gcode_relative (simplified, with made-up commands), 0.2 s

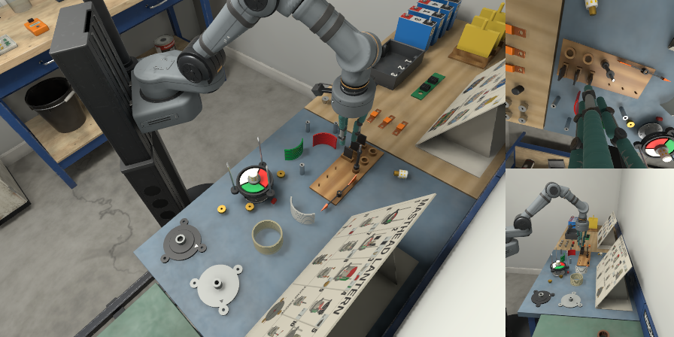R 534 -305 947, 6 10 -99, 1 -100 -10, 24. Base. Camera 193 -894 1667, 6 62 -78, 96 -25 -12

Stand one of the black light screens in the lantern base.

G91 G1 X12.5 Y0.7 Z-15.0 A-3.2 B2.2 C0.1 S24.1
